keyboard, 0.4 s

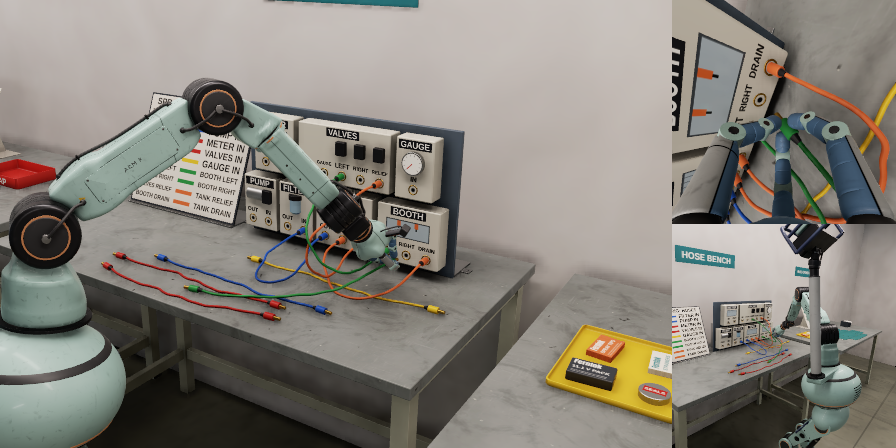R 135 673 1586, 49 67 56, -47 74 -48, 12, tips 0 -12 146, 13 6 147, -14 6 147. Base. Camera 748, 0 35 94, 100 -1 0

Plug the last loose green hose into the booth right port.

> d10 f6 w16 i1 q5 l3 x12
